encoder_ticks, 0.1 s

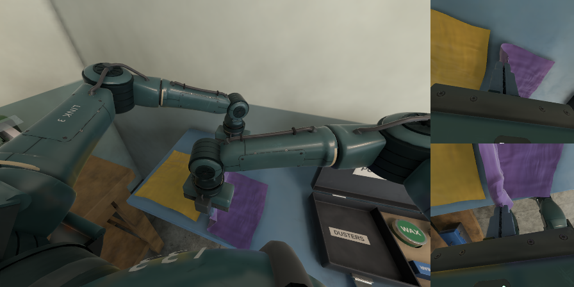R joints 93 -6 -101 101 90 -78 106, 289 112 111, 0 0 -100, 1 -100 0, 2. L joints 98 26 -110 86 98 -74 59, 506 113 111, 0 0 -100, 2 -100 0, 2. Torso joints 434. Base. Head 20 41. Camera 108 29 530, 71 26 -66, 35 -94 0
3101,1975,898,3196,3075,1155,3258,2,3158,2341,793,3028,3164,1209,2720,2,434,0,0,2048,2278,2517

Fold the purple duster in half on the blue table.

3077,1997,867,3219,3038,1181,3265,0,3128,2312,789,3003,3145,1227,2734,0,435,0,0,2048,2276,2517
